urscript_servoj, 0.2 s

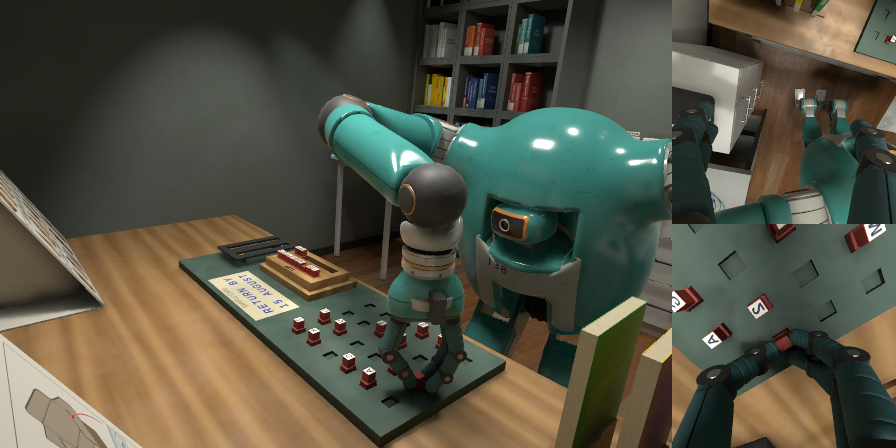R joints 126 34 -93 73 -71 79 105, 555 8 37, -6 1 -100, -74 68 5, 8, tips 0 -13 146, 12 13 147, -12 11 147. L joints 150 97 -72 118 -46 115 -26, 329 277 322, 0 -1 -100, -1 -100 1, 126, tips 0 75 145, 12 -74 147, -12 -74 147. Torso joints 366. Base. Camera 1002 219 376, -75 -60 -29, -63 77 4
servoj([2.2032, 0.5981, -1.6317, 1.2697, -1.2402, 1.3854, 1.8286]) # right
rq_move(239) # right
set_thumb([0.000, -0.013, 0.146]) # right
set_index([0.012, 0.013, 0.147]) # right
set_middle([-0.012, 0.011, 0.147]) # right
servoj([2.6159, 1.6852, -1.2584, 2.0604, -0.8083, 2.0050, -0.4451]) # left
rq_move(0) # left
set_thumb([0.000, 0.075, 0.145]) # left
set_index([0.012, -0.074, 0.147]) # left
set_middle([-0.012, -0.074, 0.147]) # left
set_torso([0.366])
set_base([0.000, 0.000, 0.0000])

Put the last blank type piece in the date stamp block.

servoj([2.2076, 0.6001, -1.6295, 1.2707, -1.2375, 1.3901, 1.8288]) # right
rq_move(255) # right
set_thumb([0.000, -0.007, 0.143]) # right
set_index([0.012, 0.008, 0.144]) # right
set_middle([-0.012, 0.008, 0.145]) # right
